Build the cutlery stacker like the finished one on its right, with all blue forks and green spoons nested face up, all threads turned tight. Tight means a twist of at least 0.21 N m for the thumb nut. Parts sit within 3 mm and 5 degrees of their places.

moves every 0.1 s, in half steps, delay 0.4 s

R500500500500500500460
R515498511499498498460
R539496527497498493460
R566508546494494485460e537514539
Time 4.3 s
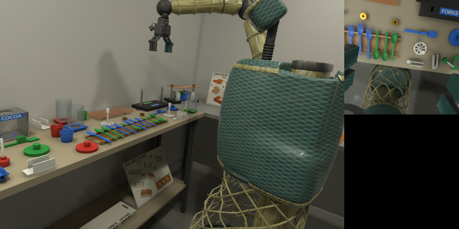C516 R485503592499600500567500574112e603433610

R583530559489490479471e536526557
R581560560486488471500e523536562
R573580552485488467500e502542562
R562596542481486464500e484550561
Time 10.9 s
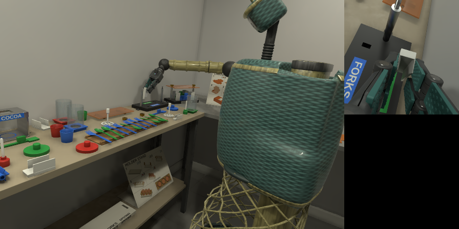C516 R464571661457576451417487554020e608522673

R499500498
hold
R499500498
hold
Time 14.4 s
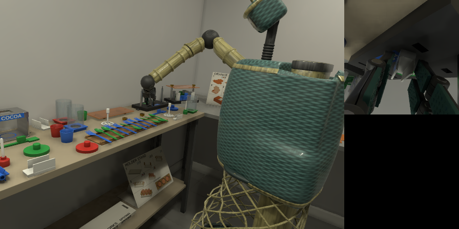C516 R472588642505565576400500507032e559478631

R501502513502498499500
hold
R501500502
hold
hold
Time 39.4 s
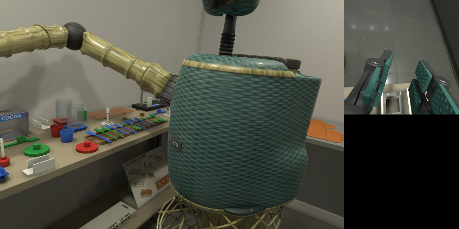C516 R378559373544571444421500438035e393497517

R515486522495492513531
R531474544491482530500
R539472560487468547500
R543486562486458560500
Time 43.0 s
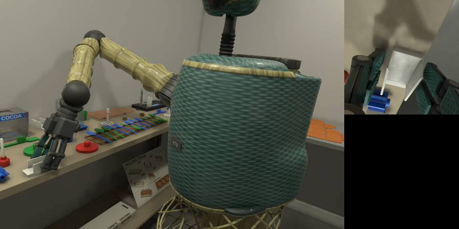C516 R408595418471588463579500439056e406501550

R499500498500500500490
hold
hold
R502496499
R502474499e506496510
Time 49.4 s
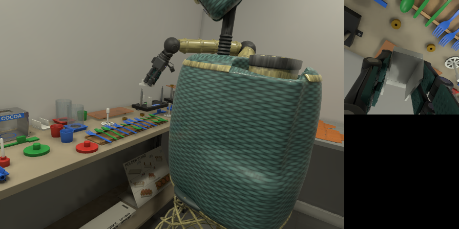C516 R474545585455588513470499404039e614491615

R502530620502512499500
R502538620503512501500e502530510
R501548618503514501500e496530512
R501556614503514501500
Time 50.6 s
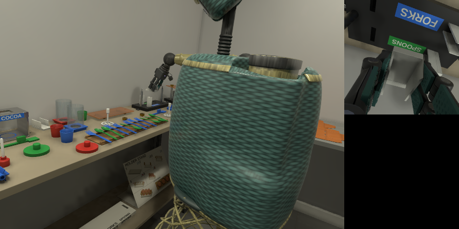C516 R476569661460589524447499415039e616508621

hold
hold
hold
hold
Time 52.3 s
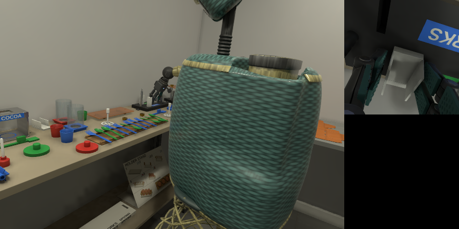C516 R476589670461588526445500417052e612513624

R504494498523502536500
R505494496528500543500
R504498494527498539500
R500500496516498524500
hold
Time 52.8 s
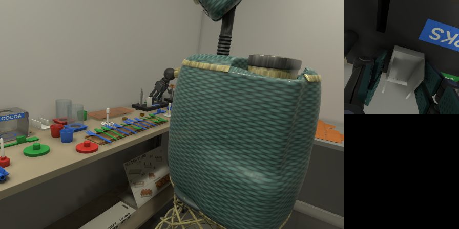C516 R476589670453583532444500417052e615515623

hold
R498498496
hold
hold
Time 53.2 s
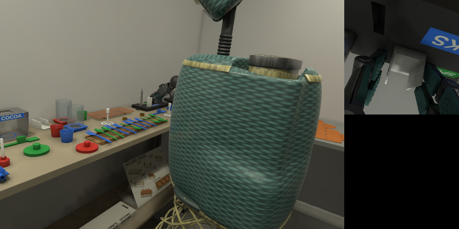C516 R477589670437565542445500417052e628526620

hold
R502498499
hold
hold
hold
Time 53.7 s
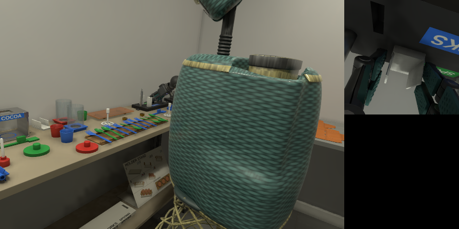C516 R477589670436565542445500417052e629526620

R499498498500500500460
R499498498500500500460
R499500498500500500460
R499500498500500500490
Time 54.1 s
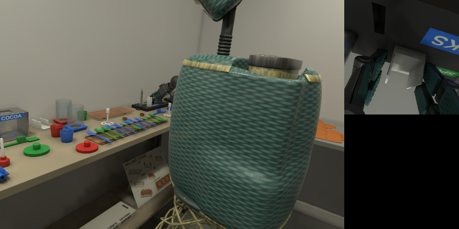C516 R477588670436565542445500417052e629527620

R499500498500500500490
R499500498500500500490
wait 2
R497488499496506502500
R497470499489516505500e498498501
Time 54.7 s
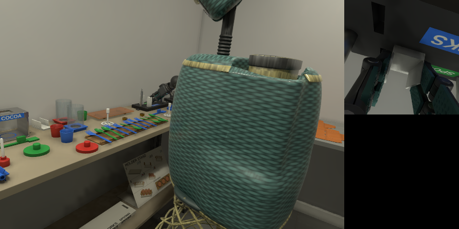C516 R477588670436564542445500417039e629527620

R497462499476532510500e494494502
R498472501463552515500e479484506
R496482502456564518500e473478509
R496486502456570520500e470480510
R497488499459572521500
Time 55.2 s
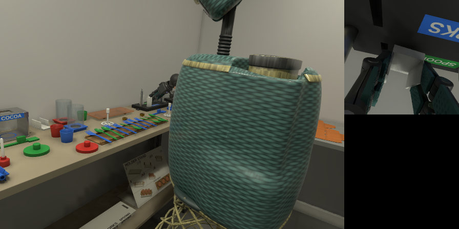C516 R477585670438566544438494422039e629526620

R497488499462572522500
R497488499464572523500
R498488501466576523500
R498488501470578523500e454480510
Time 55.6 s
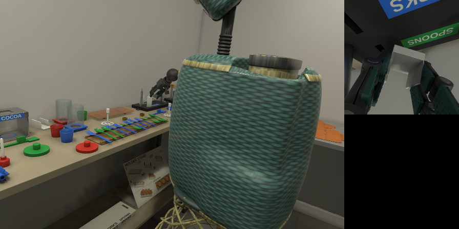C516 R477581670450572548413463466039e623523622

R496490500474578526500e456484509
R496490500476578527500e458484508
R496488502480578525500e454482508
R496490500483578526500e455482507
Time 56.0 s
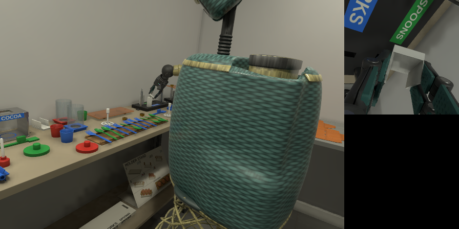C516 R477578670465578552419447526039e615518623

R496490500487580527500e453482506
R496490502490580528500e455484506
R494492500492582529500e450486505
R494490500496580528500e452486504
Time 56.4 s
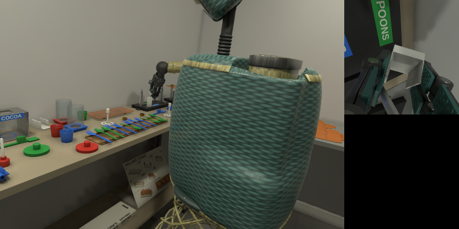C516 R476577671481582554461443572039e606514625

R493490499500580526500e448488504
R491492499502580527500e448490504
R492496501507580527500e450492503
R492496501511582528500e447494502
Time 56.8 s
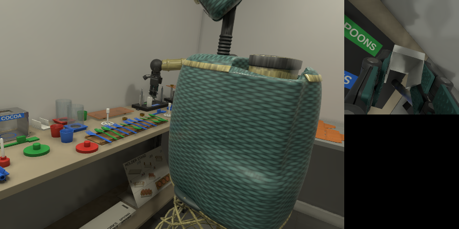C516 R475575671497583555522447582039e596511627

R490498502513580527500e447498502
R490500502515578526500e449498501
R492504501520578527500e446500500
R491506499524578527500e446504500
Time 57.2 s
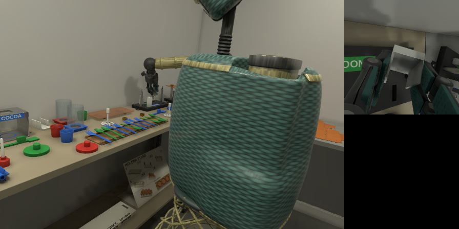C516 R473573671513583555574455550039e586509627

R491508499526576526500e451508501
R494510500524566522500
R494514500522552517500e457490494
R496512500515534511500e467482492
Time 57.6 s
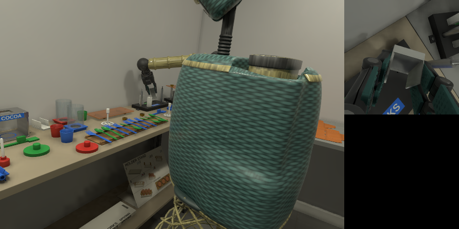C516 R472574672529580553595470493039e574508628

R497502497506514504500e483486494
hold
R502498499500500500500
hold
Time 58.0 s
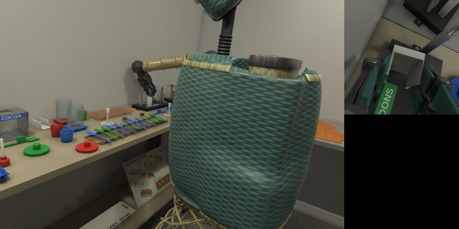C516 R470577672541576550585489448039e564509627

R503502501
R509510505
R509516507
R507514506
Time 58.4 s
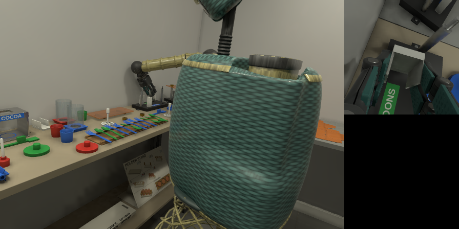C516 R470577672542576550583491445039e562507627

R504508505
R504506505
R502504504501500502500
R499502503504502505500
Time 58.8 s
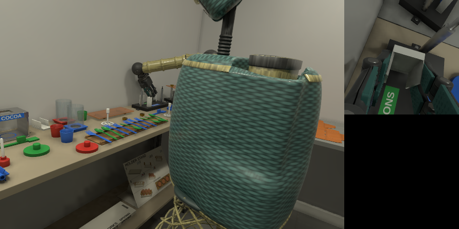C516 R472580674542576550583491445039e563508627

R498504501505502507500
R499504498505500507500
R501504497507498508500
R503508497507500508500
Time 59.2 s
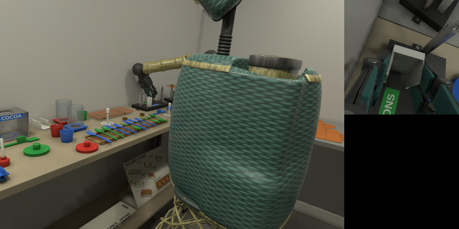C516 R472581674541576550583492445039e563508627

R503512497
R501514497501500502500
R501510497
R501504497
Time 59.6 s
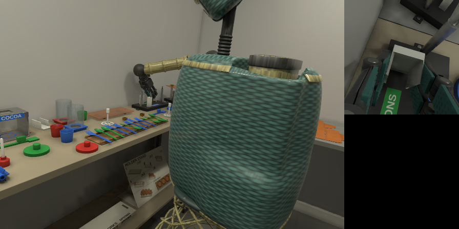C516 R472582674537576553583498444039e566508627

hold
hold
R500502500498500501514
hold
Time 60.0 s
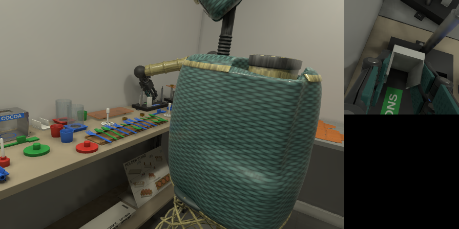C516 R473584673536576554583500444039e567509628

hold
R499498498
hold
hold
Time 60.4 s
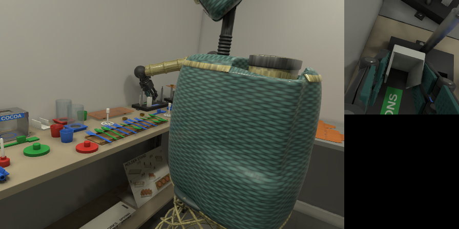C516 R473585674536577554583501444051e567509628

R494484491e498500501
R486460477e494486496
R477430466502500499513e490472491
R473404459e486460486
R466398449494494496500e478434477
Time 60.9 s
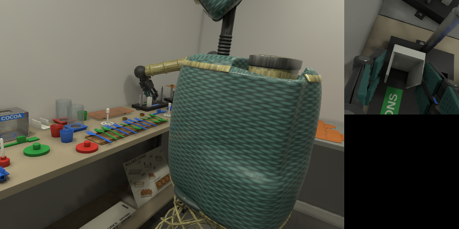C516 R473584673536577553583500444053e567509628

R458408433484482493500e469412465
R447420418477472490500e464412461
R443436407469464487500e464442469
R439452404464458487500e466470479
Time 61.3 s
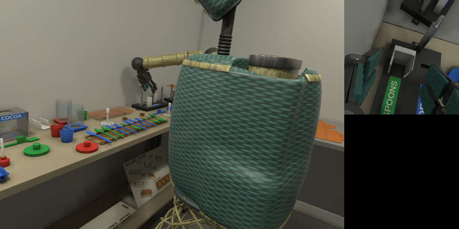C516 R468568666535577554583500445066e565504626

R437464403463454489500e464484487
R432470398464450491500e461490488
R431474394465446493500e459496491
R430480392465444493500e458504491
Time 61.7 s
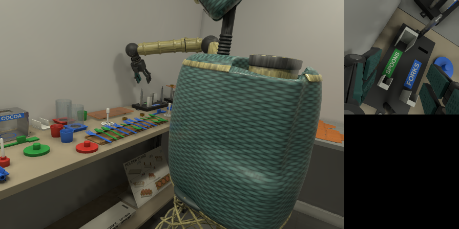C516 R456552648530584546593485467066e558488619

R431486394465444495500e456508492
R431490394467442498500e454510493
R430492392468442502500e452514494
R430494392471444503500e452518494
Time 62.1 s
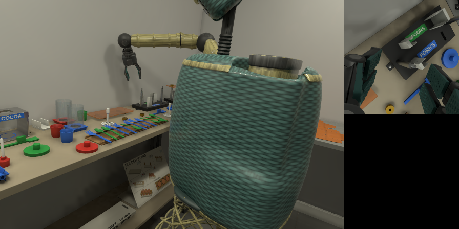C516 R442546626521592533596475510066e550485616

R430498392472444505500e447520491
R431500394475448508500e446520490
R431504394478452509500e443524489
R431506394484460509500e436520481
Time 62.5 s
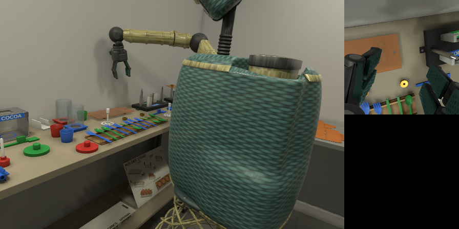C516 R427543603511598517582481554066e540486614

R430510392490474506500e427512469
R430512392495488504500e421504459
R431514394e418500452
R432516396498500501500e418500447
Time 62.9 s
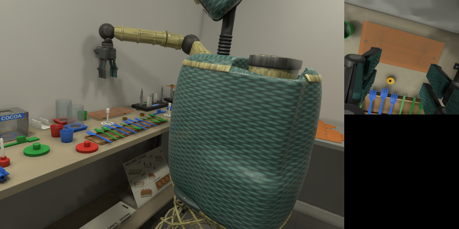C516 R412543580502600503556496583066e527490611

R434520395e418504443
R434526397e421508439
R435528399e422510435
R435532399e423514432
